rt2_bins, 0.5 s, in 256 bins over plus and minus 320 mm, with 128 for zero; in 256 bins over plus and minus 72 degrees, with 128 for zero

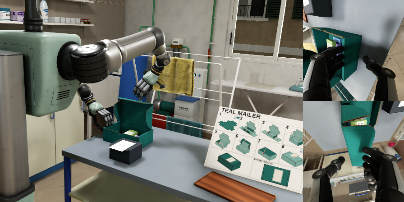R 697 -82 262, -8 47 -88, -99 5 12, 44, tips 0 -32 145, 23 30 146, 0 30 146, -23 31 147. L 611 99 68, -1 -65 -76, 1 76 -65, 46, tips 0 33 145, 23 -31 147, 0 -31 147, -23 -31 146. Base. Camera -708 -869 639, 86 44 -25, 47 -88 5

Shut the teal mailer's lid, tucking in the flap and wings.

0 126 130 118 127 130 129 165 128 128 128 128 128 128 128 128 128 128 128 128 128 128 127 128 128 128 193 128 128 128 128 128 128 128 128 128 128 128 128 128 128 128
